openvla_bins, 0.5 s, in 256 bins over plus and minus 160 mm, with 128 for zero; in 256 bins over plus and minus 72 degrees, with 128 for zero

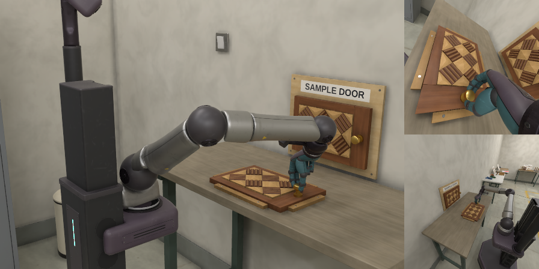R 301 159 1437, 0 97 24, -17 -24 96, 22, tips 14 28 124, 24 65 125, 7 65 125, -10 40 61, -21 40 55. Base. Camera 1377, 0 -97 -26

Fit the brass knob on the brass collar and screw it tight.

128 128 128 128 221 153 22 128 122 130 129 130 129 128 131 129 128 128 126 127 129 126 128 128 128
